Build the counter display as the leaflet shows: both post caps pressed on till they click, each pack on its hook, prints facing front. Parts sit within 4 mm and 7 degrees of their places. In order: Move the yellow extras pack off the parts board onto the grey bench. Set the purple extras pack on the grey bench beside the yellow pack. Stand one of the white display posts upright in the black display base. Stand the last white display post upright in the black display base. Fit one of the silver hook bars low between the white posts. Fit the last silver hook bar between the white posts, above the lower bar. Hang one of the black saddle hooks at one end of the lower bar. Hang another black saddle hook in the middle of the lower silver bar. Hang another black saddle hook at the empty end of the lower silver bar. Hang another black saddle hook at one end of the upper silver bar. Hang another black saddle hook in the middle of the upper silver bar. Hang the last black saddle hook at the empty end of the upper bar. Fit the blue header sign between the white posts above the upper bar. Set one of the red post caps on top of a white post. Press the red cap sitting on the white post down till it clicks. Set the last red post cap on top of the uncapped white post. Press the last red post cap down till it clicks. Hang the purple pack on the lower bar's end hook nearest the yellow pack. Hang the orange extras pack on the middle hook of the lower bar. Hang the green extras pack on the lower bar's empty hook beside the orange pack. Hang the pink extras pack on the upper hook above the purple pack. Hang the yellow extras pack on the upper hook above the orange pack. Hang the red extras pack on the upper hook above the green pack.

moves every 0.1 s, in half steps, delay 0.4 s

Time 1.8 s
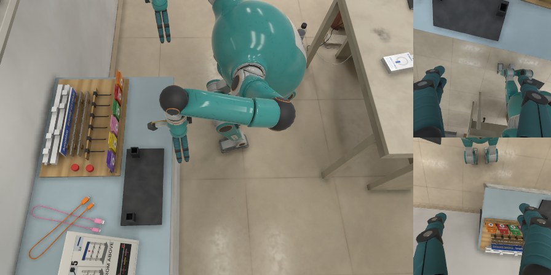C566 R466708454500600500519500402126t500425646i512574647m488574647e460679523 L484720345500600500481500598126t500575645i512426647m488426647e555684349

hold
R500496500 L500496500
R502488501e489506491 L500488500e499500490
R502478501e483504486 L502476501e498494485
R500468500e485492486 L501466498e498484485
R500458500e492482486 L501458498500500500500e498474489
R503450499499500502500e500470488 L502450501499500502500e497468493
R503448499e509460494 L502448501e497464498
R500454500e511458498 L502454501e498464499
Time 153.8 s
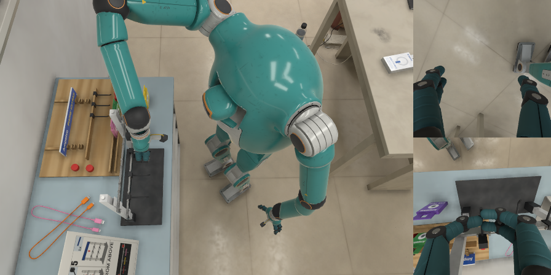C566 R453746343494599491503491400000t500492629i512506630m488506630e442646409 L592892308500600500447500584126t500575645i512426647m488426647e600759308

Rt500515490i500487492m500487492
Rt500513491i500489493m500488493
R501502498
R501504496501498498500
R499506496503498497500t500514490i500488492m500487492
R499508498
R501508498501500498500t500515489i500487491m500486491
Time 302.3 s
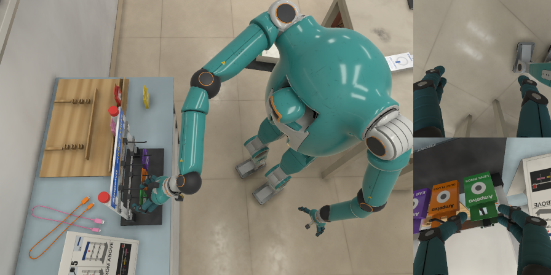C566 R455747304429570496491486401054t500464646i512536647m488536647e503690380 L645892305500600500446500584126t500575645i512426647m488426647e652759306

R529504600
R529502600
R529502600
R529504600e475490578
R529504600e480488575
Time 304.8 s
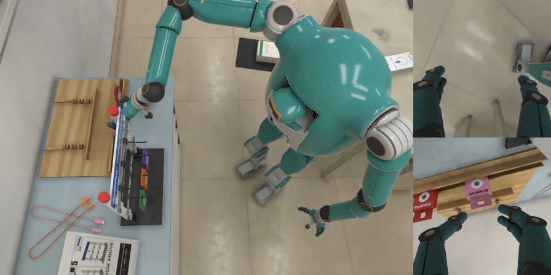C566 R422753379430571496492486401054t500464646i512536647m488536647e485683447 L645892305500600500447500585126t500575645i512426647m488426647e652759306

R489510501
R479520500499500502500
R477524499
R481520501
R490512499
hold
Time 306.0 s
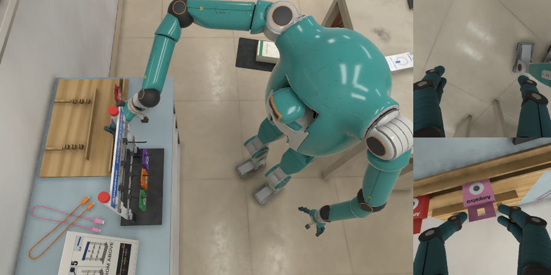C566 R417758379429570495492485401054t500465646i512536647m488536647e484687445 L645892305500600500446500584126t500575645i512426647m488426647e652759306

Ri500497500
Rt500502499i500497500
Rt500503499i500496500
Rt500504499
Rt500504499
Rt500504499i500495499
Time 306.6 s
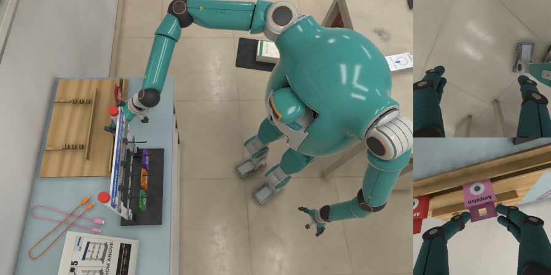C566 R417758379429570495492485401047t500470646i512532647m488536647e484687445 L645892305500600500446500584126t500575645i512426647m488426647e652759306

Rt500504499
R500496500
R500478500
R500456500
R506444500
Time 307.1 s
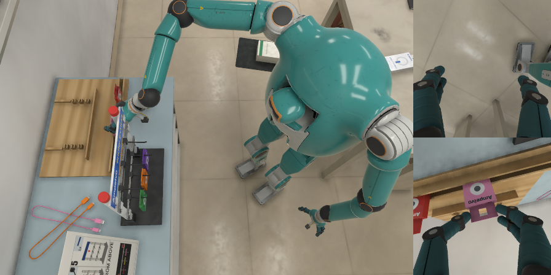C566 R417758379429570495492485401045t500471645i512532647m488536647e484687445 L645892305500600500446500584126t500575645i512426647m488426647e652759306

R521446498
R547450497e504466516
R573460493e504468516
R592478486e502482507
R602494480
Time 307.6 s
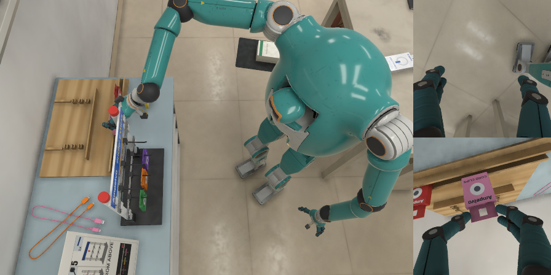C566 R419747379429570495492485401045t500471645i512532647m488536647e485681448 L645892305500600500446500584126t500575645i512426647m488426647e652759306

R605500477
R606504475
R607500471
R601492463
R580474449e493492431
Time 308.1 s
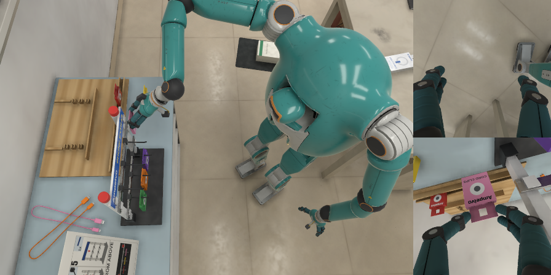C566 R444742375429570495492485401045t500471645i512532647m488536647e485677449 L645892305500600500446500584126t500575645i512426647m488426647e652759306

R560456432
R531440424
R509434419
R494430421
R486434427500498500500
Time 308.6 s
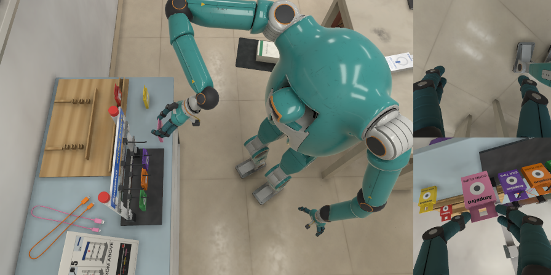C566 R468736363429570495492485401045t500471645i512532647m488536647e483677434 L645892305500600500446500584126t500575645i512426647m488426647e652759306

R472454448
R462478474
R471492493
hold
hold
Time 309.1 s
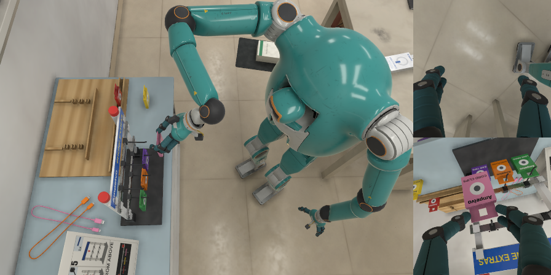C566 R466720344429570495492486401045t500471645i512532647m488536647e485670418 L645892305500600500446500584126t500575645i512426647m488426647e652759306

hold
hold
hold
hold
R490500499500498500500
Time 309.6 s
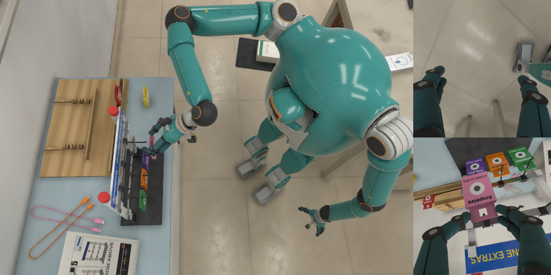C566 R462719343429570495493485401045t500471645i512532647m488536647e485670418 L645892305500600500446500584126t500575645i512426647m488426647e652759306

R481500501500496500500
R479502502
R479502500
R477502499
R475500499e499494502
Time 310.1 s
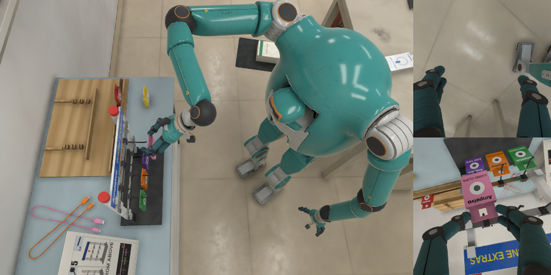C566 R460719343429570494494485401045t500471645i512532647m488536647e485670419 L645892305500600500446500584126t500575645i512426647m488426647e652759306

R473502498
R473502498
R483502501
R496502501
hold
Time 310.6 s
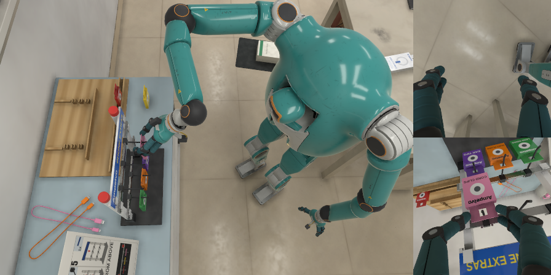C566 R454719342429570494494485401045t500471645i512532647m488536647e485670420 L645892305500600500446500584126t500575645i512426647m488426647e653759306

hold
hold
R500502500
hold
hold
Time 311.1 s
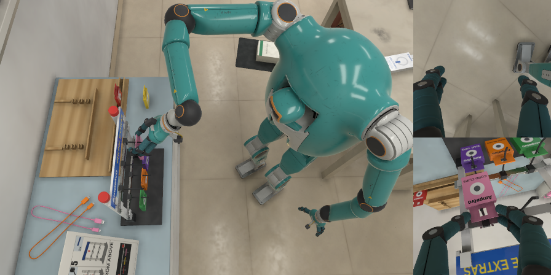C566 R452720342429570494494485401045t500471645i512532647m488536647e485670420 L645892305500600500446500584126t500575645i512426647m488426647e653759306

hold
Rt500495500i500504500
hold
Rt500495501i500505501
Rt500495500i500503500
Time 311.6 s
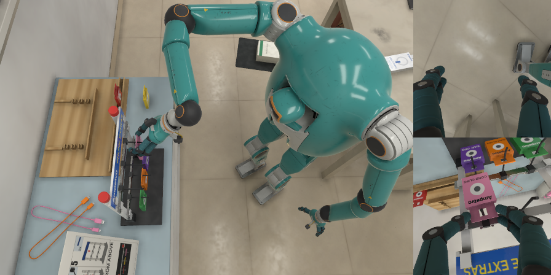C566 R452720342429570493494485401045t500471645i512532647m488536647e485670420 L645892305500600500446500584126t500575645i512426647m488426647e653759306

Rt500497500i500501500
Rt500499500
hold
hold
hold
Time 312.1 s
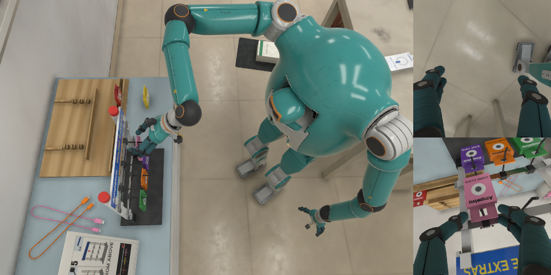C566 R452720342429570493494485401054t500465645i512536647m488536647e485670420 L645892305500600500446500584126t500575645i512426647m488426647e653759306

R518482501
R534466506
R534466527
R526482554
R509500576
R494518590501502498500
R489530595e505502589
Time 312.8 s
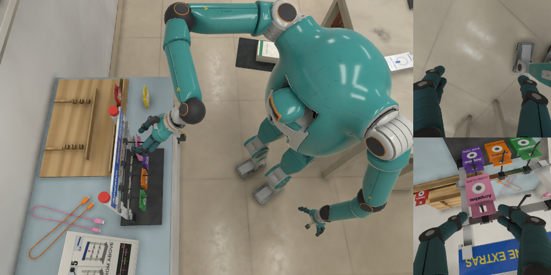C566 R456715343429570493495485401054t500465646i512536647m488536647e485668422 L645892305500600500446500584126t500575645i512426647m488426647e653759306

R489536593e511502589
R490540591
R488546590502502501500
R488548588
R490548589
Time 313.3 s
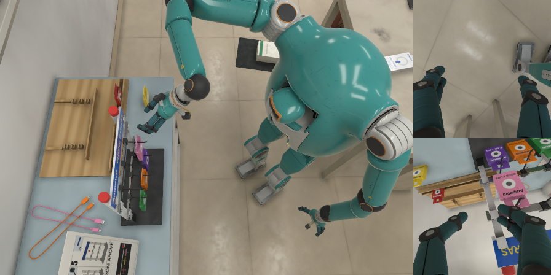C566 R457718366429571494494485401054t500465646i512536647m488536647e486667445 L645892305500600500446500584126t500575645i512426647m488426647e652759306

R491548587
R490548589500502500500
R488548588
R489550586
R490556574
